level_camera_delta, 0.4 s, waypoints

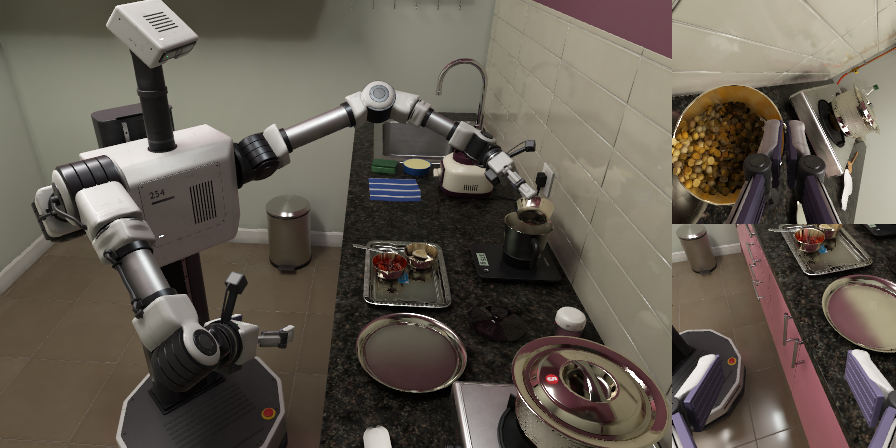R -122 589 652, 34 48 81, 93 -6 -35, 90. L 486 559 1106, 38 25 -89, -50 -75 -42, 3. Camera 801, 0 50 86, 100 0 0

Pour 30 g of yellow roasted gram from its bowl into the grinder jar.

R500500500500500500501 L500500500500500500497
